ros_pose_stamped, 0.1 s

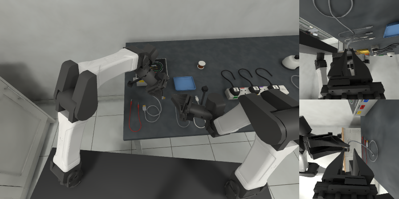R 419 -76 124, 31 94 -15, -12 -12 -99, 24. L 418 -12 124, -19 -69 -70, 97 -22 -5, 14. Camera 24 5 693, 55 4 -84, 8 -100 0
right_pose: {position: {x: 0.4189, y: -0.0757, z: 0.1244}, orientation: {x: -0.743, y: 0.148, z: -0.078, w: 0.648}}
right_gripper: {position: 0.0242}
left_pose: {position: {x: 0.4178, y: -0.0116, z: 0.1243}, orientation: {x: 0.712, y: 0.584, z: -0.318, w: 0.224}}
left_gripper: {position: 0.0138}

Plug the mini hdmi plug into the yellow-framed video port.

right_pose: {position: {x: 0.4451, y: -0.0861, z: 0.1345}, orientation: {x: -0.738, y: 0.197, z: -0.071, w: 0.642}}
left_pose: {position: {x: 0.4156, y: -0.0098, z: 0.1141}, orientation: {x: 0.701, y: 0.599, z: -0.319, w: 0.218}}
left_gripper: {position: 0.0038}
